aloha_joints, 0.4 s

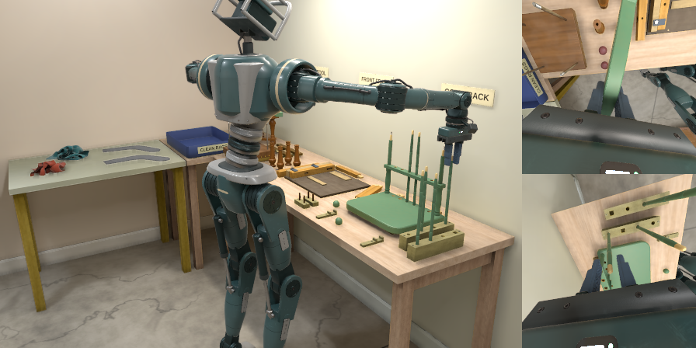R joints 78 79 -85 70 -89 83 97, 415 -594 283, -1 1 -100, -96 27 1, 28. L joints 83 74 -79 85 88 -93 -23, 453 485 345, 1 -1 -100, -56 -83 0, 19. Torso joints 499. Base. Camera -1093 -1319 765, 63 71 -31, 74 -67 -3
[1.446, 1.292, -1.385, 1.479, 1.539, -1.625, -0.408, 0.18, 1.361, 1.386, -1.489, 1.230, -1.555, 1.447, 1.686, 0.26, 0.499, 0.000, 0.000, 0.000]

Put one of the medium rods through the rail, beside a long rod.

[1.448, 1.292, -1.385, 1.480, 1.539, -1.628, -0.408, 0.00, 1.368, 1.382, -1.547, 1.225, -1.537, 1.398, 1.684, 0.26, 0.498, 0.000, 0.000, 0.000]
